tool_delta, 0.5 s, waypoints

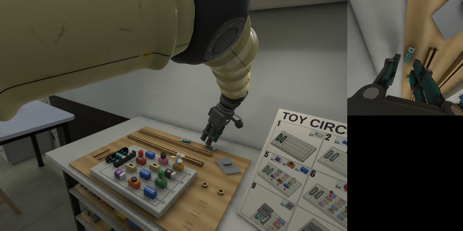R 158 355 685, -25 93 27, -72 0 -69, 34. Camera 1213, 0 35 94, 100 -1 0

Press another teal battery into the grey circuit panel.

R505502515501500503489
